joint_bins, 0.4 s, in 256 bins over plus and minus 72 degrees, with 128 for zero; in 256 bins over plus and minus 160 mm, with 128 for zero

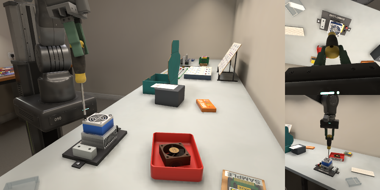R joints 13 14 93 10 66 -55, 454 -122 1065, 16 12 -98, -63 78 0, 31. Torso joints 438. Camera 853 -383 1089, -60 75 -29, 78 62 -1

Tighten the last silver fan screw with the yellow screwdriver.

122 125 135 113 117 211 51 128
